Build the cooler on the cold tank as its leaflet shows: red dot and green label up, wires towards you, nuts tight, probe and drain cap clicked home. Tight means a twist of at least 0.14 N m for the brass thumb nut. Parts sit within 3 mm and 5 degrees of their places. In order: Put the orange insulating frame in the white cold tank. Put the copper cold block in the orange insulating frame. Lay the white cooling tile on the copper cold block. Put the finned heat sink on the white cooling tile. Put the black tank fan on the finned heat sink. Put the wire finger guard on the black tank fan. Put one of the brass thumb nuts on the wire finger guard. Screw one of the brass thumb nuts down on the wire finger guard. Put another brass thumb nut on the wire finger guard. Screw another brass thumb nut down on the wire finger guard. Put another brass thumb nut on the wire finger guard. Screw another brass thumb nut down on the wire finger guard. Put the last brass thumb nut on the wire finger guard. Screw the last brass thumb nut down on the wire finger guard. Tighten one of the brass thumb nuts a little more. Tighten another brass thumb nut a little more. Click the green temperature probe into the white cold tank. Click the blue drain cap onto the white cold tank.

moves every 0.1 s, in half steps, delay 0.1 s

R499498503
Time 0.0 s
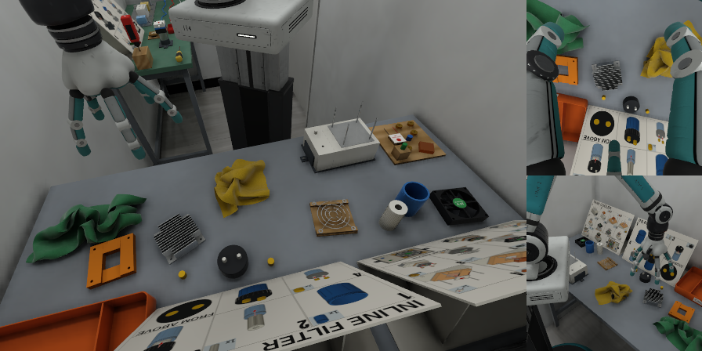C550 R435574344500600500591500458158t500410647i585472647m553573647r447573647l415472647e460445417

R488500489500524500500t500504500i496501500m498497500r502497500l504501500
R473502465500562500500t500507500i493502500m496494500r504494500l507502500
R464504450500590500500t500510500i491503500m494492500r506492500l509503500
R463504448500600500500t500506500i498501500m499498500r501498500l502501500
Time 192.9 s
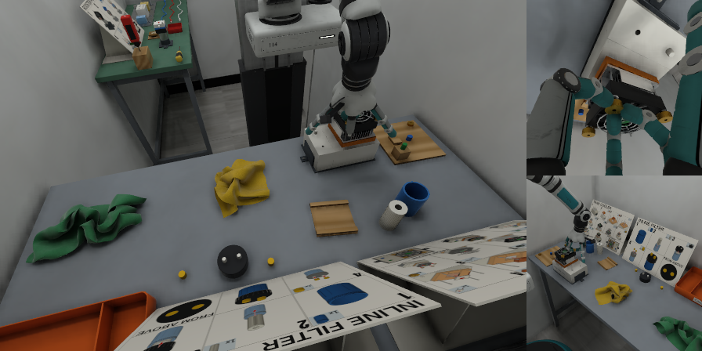C550 R556610383516596525531472591015t500485632i603466638m509512632r491512632l398467638e527477437

R498498504516600525500i496501503l505502503
R498498504516602525500i496502503l506502504
R498498504517602527500
R498498504517602527500t500506496i501500500l504501502
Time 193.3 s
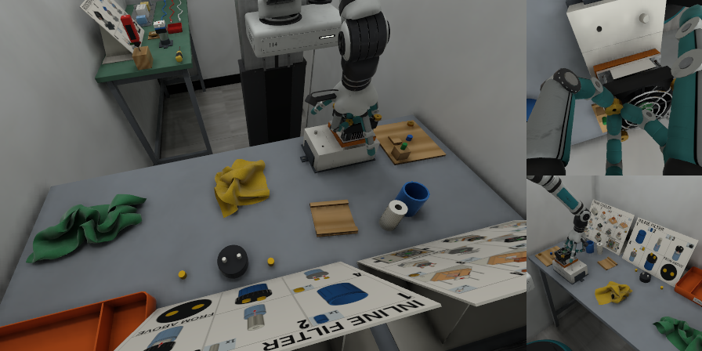C550 R556610383516596524587475542015t500485632i597468642m509512632r491512632l403469642e527477437

R498498501516602525500
R497498502516602525500
R498498504516600525500i501499499l503501501
R498498504516600525500
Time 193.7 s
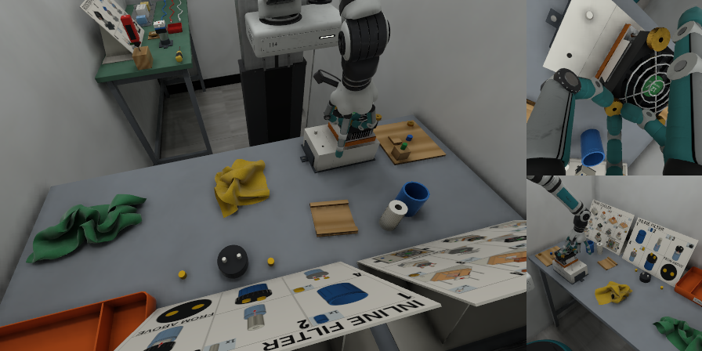C550 R556610383516596524595492468015t500485632i597468642m510512632r492513631l407470643e527477437

R498498504519600526500l503501501
R498500504519602526500
R498500504517602527500
R498498504516600525500m495497496l501500501
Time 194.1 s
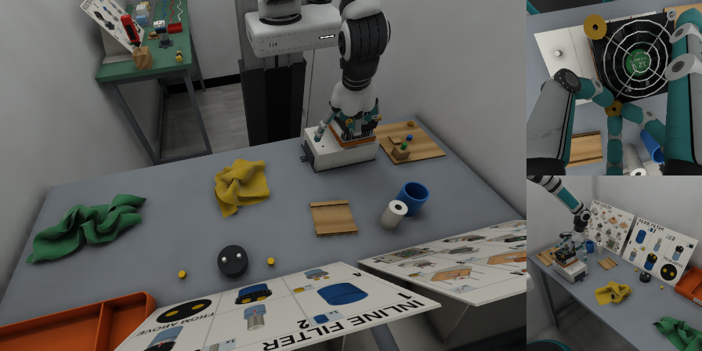C550 R556610383516596525547514413014t500485633i596468642m510511632r492513631l410471645e527477437

R498500504516600525500
R498500504516600525500
R498500504516600525500
R498500504518602524500t500507495m495497497r501495499
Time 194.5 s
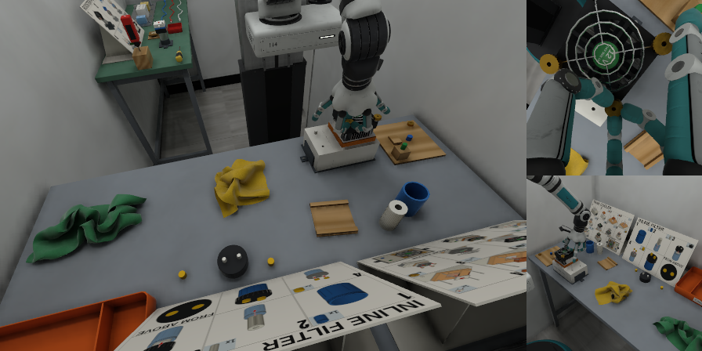C550 R556610383516596524474528408014t500485632i596468642m510512631r491512631l411471645e527477437

R498500504519602526500
R498500504517600527500
R498500504516600525500
R498500504516600525500
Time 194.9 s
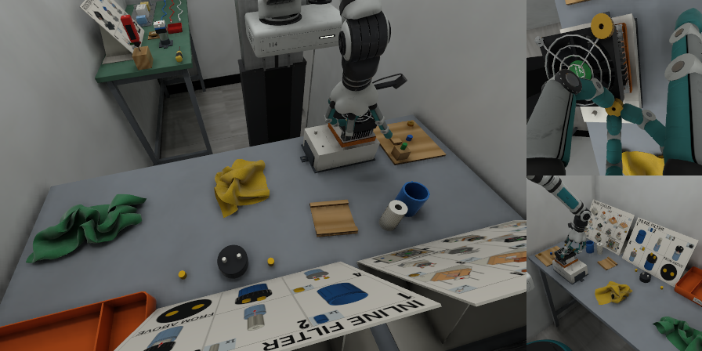C550 R556609382516596524414525455014t500486632i596468642m509512631r490513632l411471645e527477437

R498500504516600525500t500505496r503494496
R498500504516600525500
R496500505516602525500
R498500504517602527500
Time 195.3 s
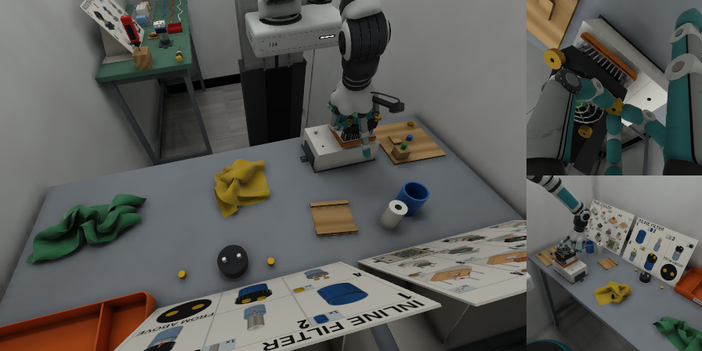C550 R556610382516596524404509528014t500486632i596468642m509512631r490513633l411471645e527477437

R498500504517600527500
R498498504516600525500
R498498504516600525500m495497497
R496500505512572519500t500502499i501500499m498498498r502497498
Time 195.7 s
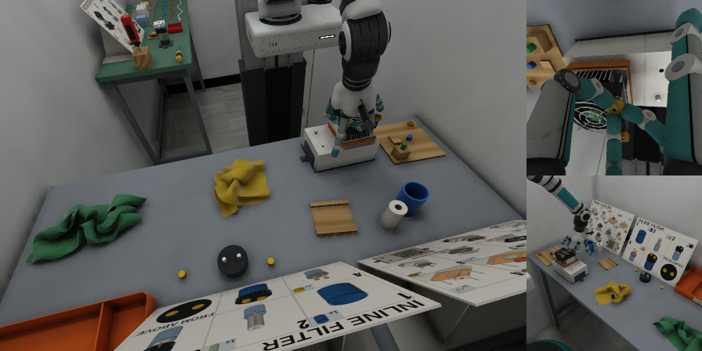C550 R556610382516596524449487585015t500486631i596468642m510513633r490513633l411471645e527477437

Rt500500501i501500500m500499499r500501500
R497500507497476495500t500499500i501500500m500500499
R498500504491428482500m500501499r499501500
R498500504486404474500t500499500r499501500
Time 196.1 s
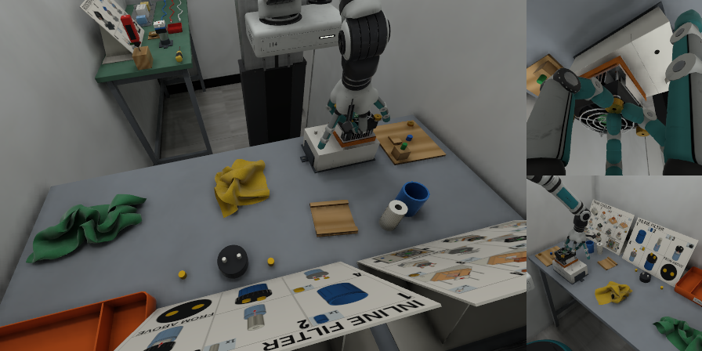C550 R556609383516596524457485589017t500484632i596469642m510513632r490513633l411471645e527477437

R498500504483398473500t500498500i502499498m501502500r498503500l497499499
R498500504483398473500t500498500m502502500
R498498501484398475500t500498499l498499499
R497498499483400473500t500499500
